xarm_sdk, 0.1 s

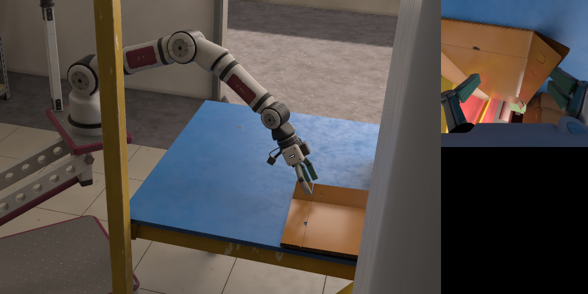R 791 -671 65, 27 -49 -83, 65 73 -22, 120. Camera -268 -1936 1062, 44 76 -47, 87 -49 3
arm.set_servo_cartesian([791.4, -670.8, 65.0, -165.4, 30.8, 145.8])
arm.set_gripper_position(850)

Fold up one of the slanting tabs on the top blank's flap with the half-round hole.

arm.set_servo_cartesian([779.1, -682.8, 73.5, -165.4, 31.1, 146.2])
